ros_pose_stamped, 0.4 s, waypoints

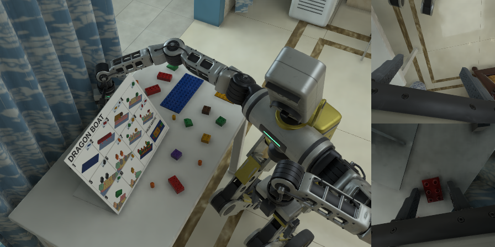R 396 -606 15, 5 13 -99, 91 -42 -1, 54. L 320 200 311, 0 0 -100, 0 100 0, 110. Base. Camera 757 417 1274, -36 -50 -79, -81 59 0
right_pose: {position: {x: 0.3962, y: -0.6063, z: 0.0151}, orientation: {x: -0.842, y: -0.535, z: -0.057, w: 0.039}}
right_gripper: {position: 0.0536}
left_pose: {position: {x: 0.3203, y: 0.1999, z: 0.3107}, orientation: {x: 0.001, y: 1.000, z: 0.001, w: 0.000}}
left_gripper: {position: 0.1100}
base: {forward: 0.0000, left: 0.0000, turn_left: 0.000}

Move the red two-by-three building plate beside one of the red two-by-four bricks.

right_pose: {position: {x: 0.3961, y: -0.6065, z: 0.0139}, orientation: {x: -0.842, y: -0.535, z: -0.057, w: 0.039}}
right_gripper: {position: 0.0136}
left_pose: {position: {x: 0.3202, y: 0.2000, z: 0.3107}, orientation: {x: 0.001, y: 1.000, z: 0.001, w: 0.000}}
base: {forward: -0.0001, left: 0.0000, turn_left: 0.000}
